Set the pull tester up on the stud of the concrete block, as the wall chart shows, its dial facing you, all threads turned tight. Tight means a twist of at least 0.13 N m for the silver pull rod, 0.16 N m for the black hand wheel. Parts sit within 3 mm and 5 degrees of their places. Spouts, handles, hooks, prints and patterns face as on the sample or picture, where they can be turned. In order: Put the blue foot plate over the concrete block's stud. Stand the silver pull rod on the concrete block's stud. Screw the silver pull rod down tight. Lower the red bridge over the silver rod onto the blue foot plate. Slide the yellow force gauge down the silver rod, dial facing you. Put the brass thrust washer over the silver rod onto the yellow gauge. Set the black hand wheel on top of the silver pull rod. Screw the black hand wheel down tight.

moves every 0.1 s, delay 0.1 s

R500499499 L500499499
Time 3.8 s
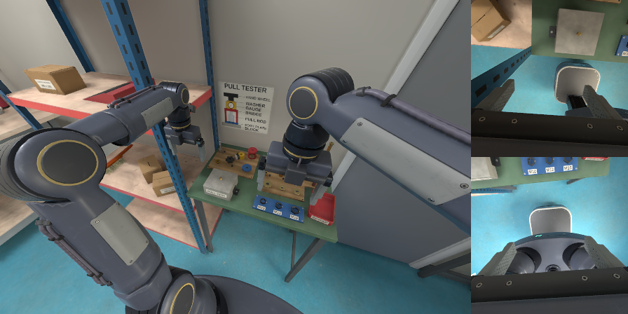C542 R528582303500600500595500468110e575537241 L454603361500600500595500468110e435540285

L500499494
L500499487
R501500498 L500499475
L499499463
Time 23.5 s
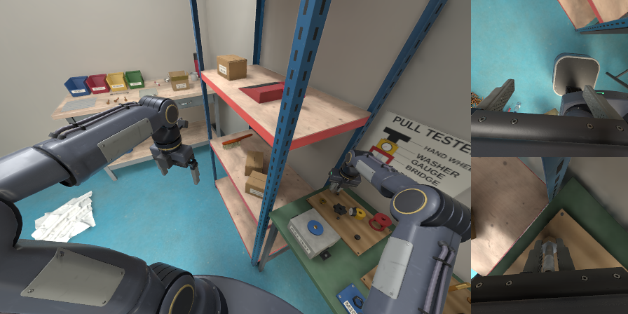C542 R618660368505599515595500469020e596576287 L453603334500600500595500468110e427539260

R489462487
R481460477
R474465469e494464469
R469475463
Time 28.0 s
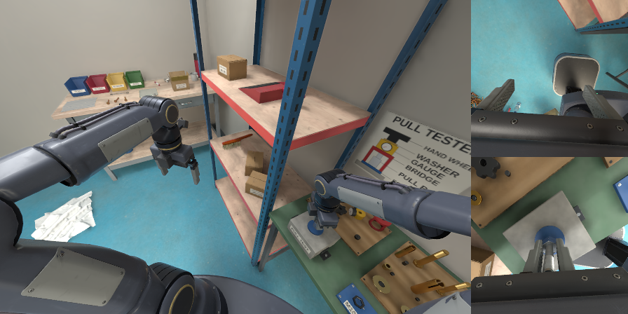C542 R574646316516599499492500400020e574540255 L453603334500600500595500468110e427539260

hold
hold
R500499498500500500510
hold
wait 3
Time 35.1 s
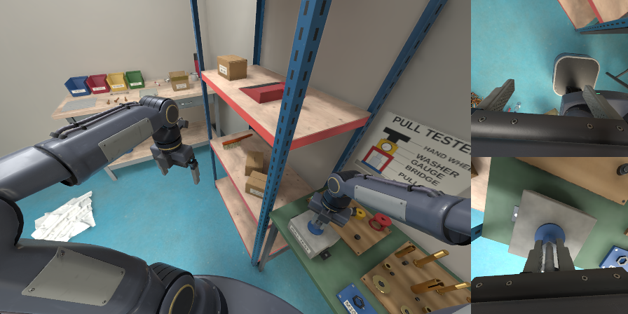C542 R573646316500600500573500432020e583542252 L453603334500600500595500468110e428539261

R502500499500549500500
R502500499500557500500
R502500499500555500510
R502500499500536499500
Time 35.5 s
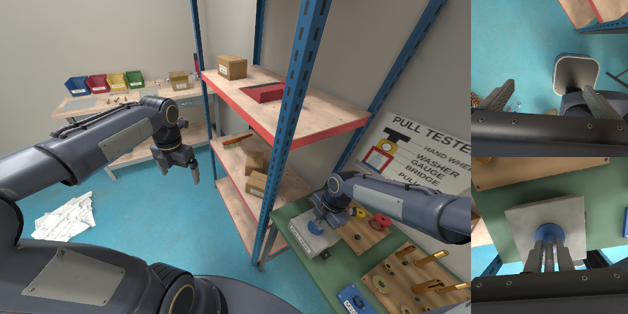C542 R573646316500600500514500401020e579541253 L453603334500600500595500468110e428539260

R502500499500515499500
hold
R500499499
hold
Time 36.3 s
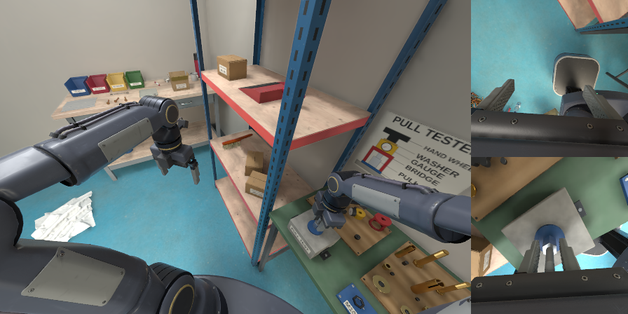C542 R573646316500600500523500403030e580541252 L453603334500600500595500468110e428539260

R500500499500442500500
R500499499500441500500
R500499499500440500500
R500499499500440500500
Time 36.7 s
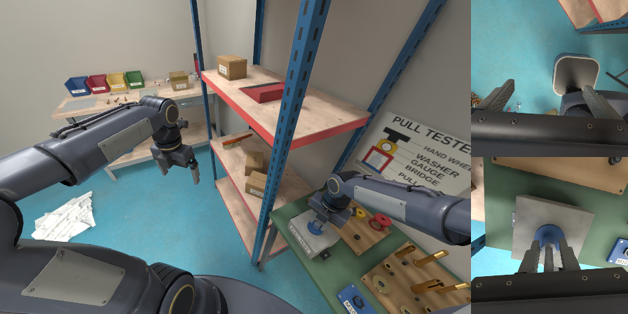C542 R574646316500600500582500443030e585543252 L453603334500600500595500468110e428539260

R500500499500441500500
R500500499500441500500
R500500499500442500500
R500499499500441500500
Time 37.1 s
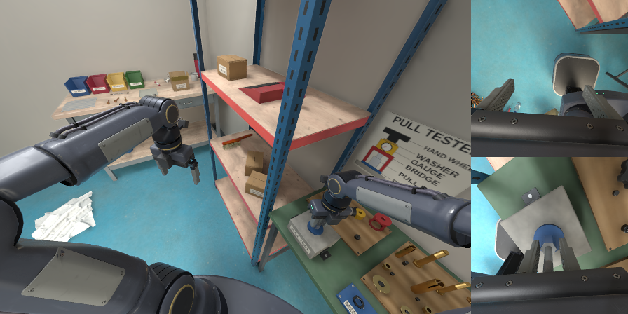C542 R573646316500600500594500533030e588544252 L453603334500600500595500468110e427539260

R500499499500441500500
R500499499500440500500
R500500499500440500500
R500500499500442500500
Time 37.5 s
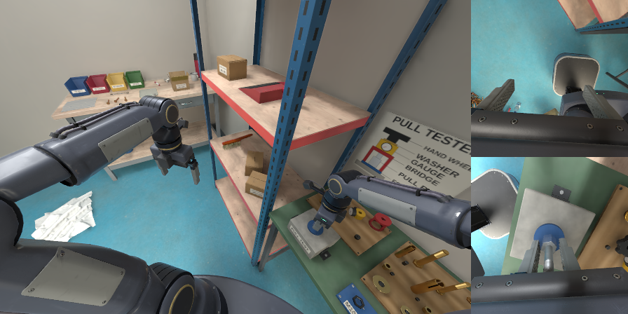C542 R574646316500600500548500588030e592546251 L453603334500600500595500468110e427539260

R500499499500441500500
R500499499501440500500
R500499499501440500500
R500500499500441500500e513508501
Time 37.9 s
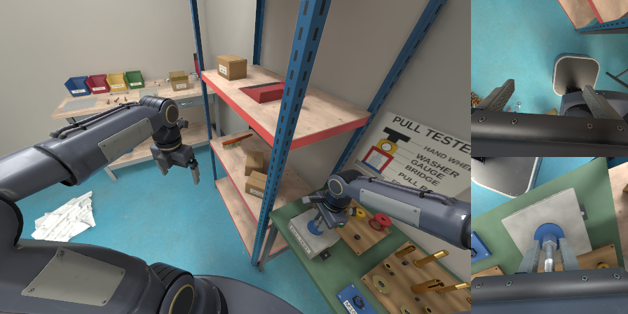C542 R574646316500600500467500594030e596548251 L453603334500600500595500468110e427539260

R499500499500445499500
R500500499500464500500
hold
hold
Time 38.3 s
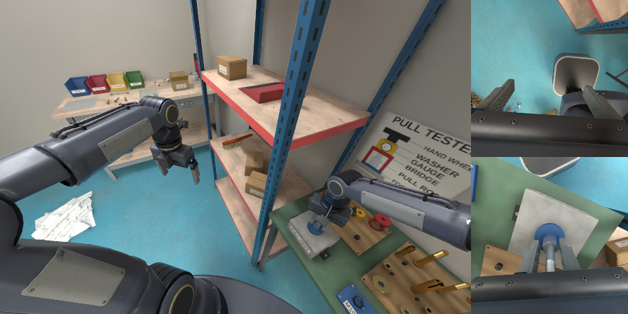C542 R574646316500600500417500556030e599551251 L453603334500600500595500468110e427539260

R499499500500500500482
hold
R500499499
hold
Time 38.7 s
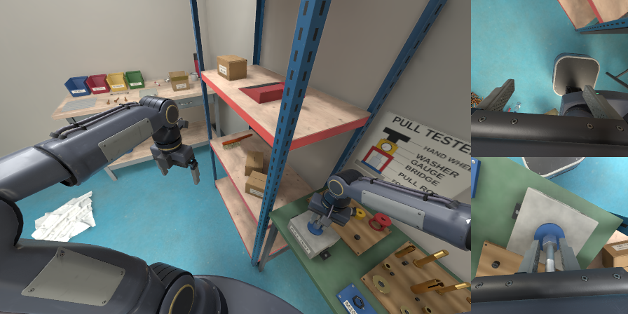C542 R573646316500600500417500556023e599551252 L453603334500600500595500468110e427539260

hold
hold
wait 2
R501499498500524500490
R501500498500547500500
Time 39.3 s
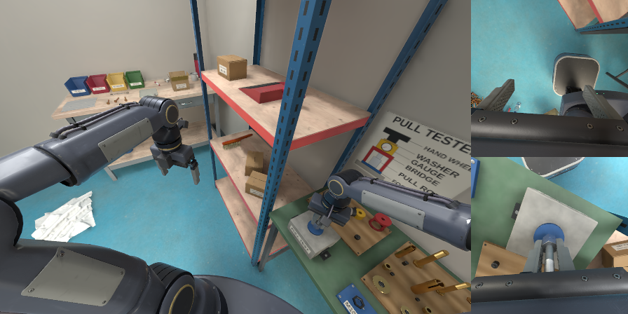C542 R573646316500600500431500572020e599550251 L453603334500600500595500468110e427539260

R501500498500559500500
R500500498500560500500
R500500499500559500500
R500500499500559500500
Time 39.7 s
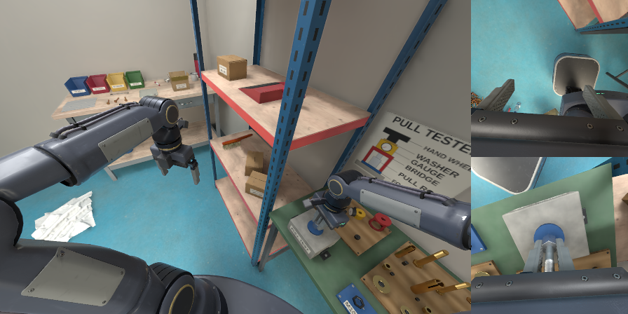C542 R573646316500600500508500600020e594547252 L453603334500600500595500468110e427539260

R500500499500558500500
R500500499500559500500
R500500499500560500500
R500500500500560500500
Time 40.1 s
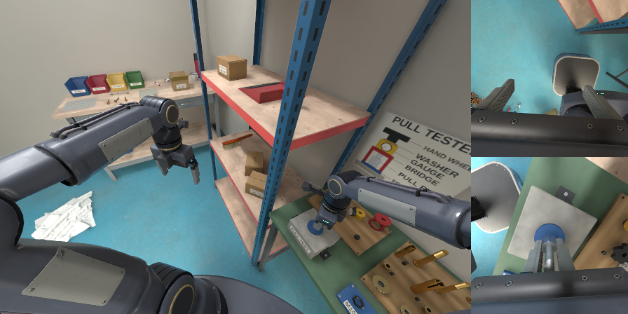C542 R573646316500600500572500569020e590545252 L453603334500600500595500468110e428539261

R501500500500560500500
R501500500500559500500
R501500500500558500500
R501500500500556500500
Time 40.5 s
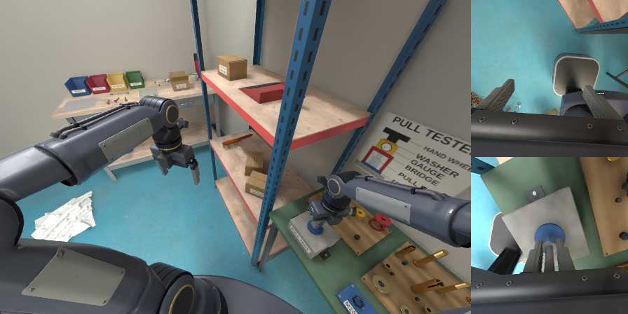C542 R573646316500600500599500483020e586543252 L453603334500600500595500468110e428539261

R501500500500545500500
R502500500500530500500e499500500
R502499500500521500500
R502499500500519500500
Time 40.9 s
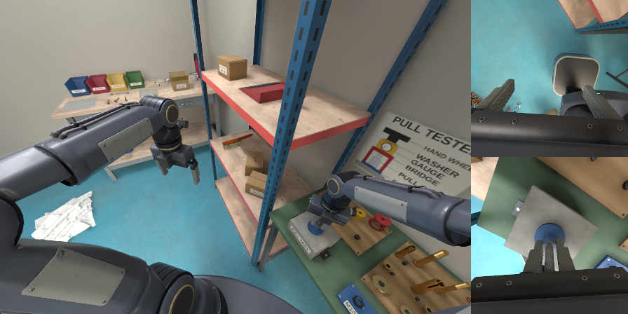C542 R573646316500600500582500443020e584543252 L453603334500600500595500468110e428539261

R502499500500519500500
R502500500500522500500
R502500500500535500500
R502500500500549500500
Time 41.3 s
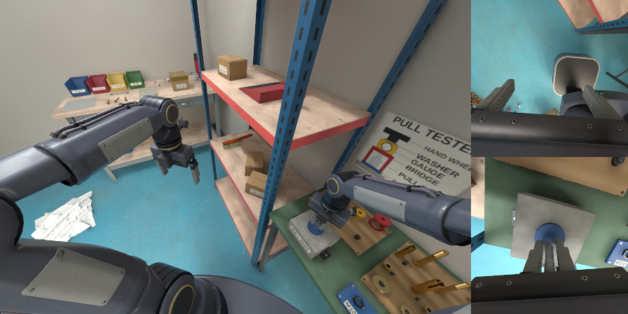C542 R573646316500600500560500420020e583542252 L453603334500600500595500468110e428539261

R502500500500558500500
R502500500500555500510
R503500499500535500500
R503499499501515500500
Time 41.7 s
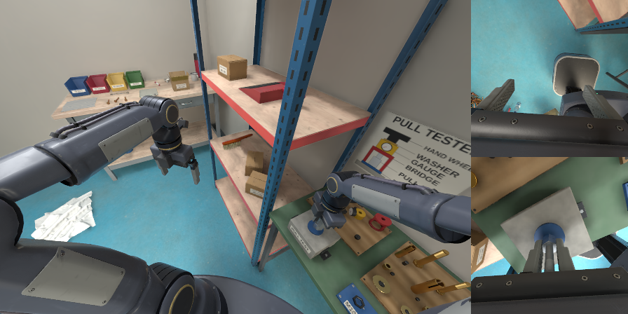C542 R573646316500600500494500400026e579541253 L453603334500600500595500468110e428539260

hold
R499499499500496500500
R499500499500476500500
R500500499500455500500
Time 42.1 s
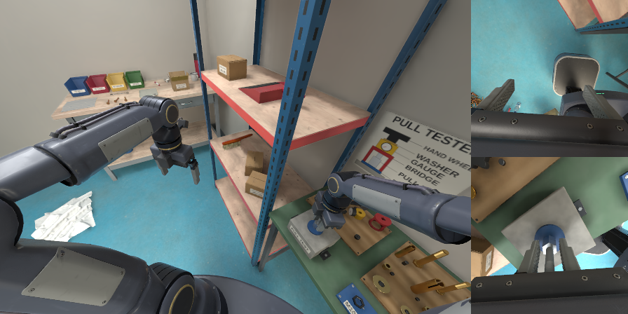C542 R573646316500600500504500400030e579541253 L453603334500600500595500468110e428539260

R500500499500443500500
R500499499500442500500
R500499499500442500500
R500499499500441500500
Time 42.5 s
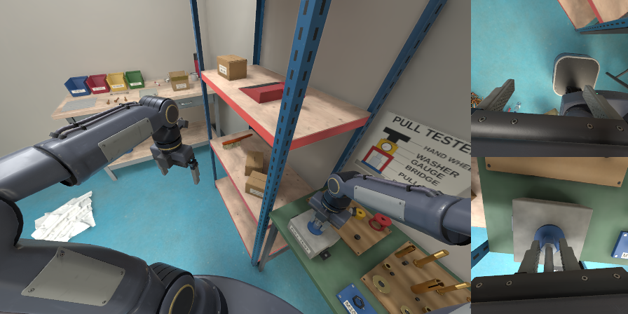C542 R574646316500600500575500434030e583542252 L453603334500600500595500468110e428539260

R500500499500440500500
R500500499500440500500
R500499499500441500500
R500499499500442500500
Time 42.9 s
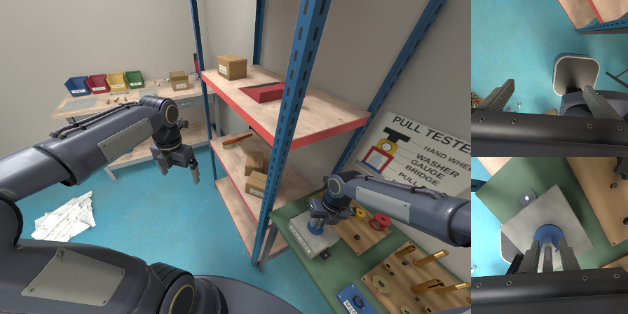C542 R573646316500600500599500512030e587544252 L453603334500600500595500468110e427539260

R500499499500440499500
R500500499500441500500
R500500499500441500500e513506499
R500500499500442500500
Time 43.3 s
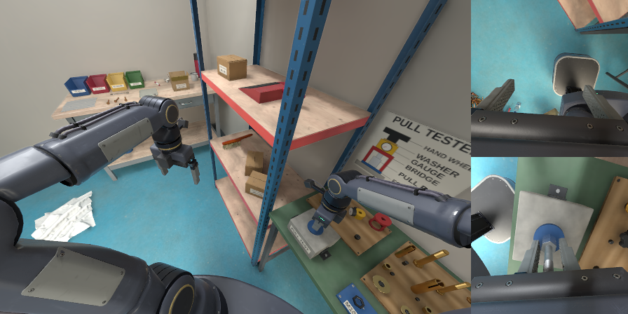C542 R574646316500600500557500582030e591546252 L453603334500600500595500468110e428539260

R500499499501442500500
R500499499500441500500
R500499499500441500500
R500500499500442500500
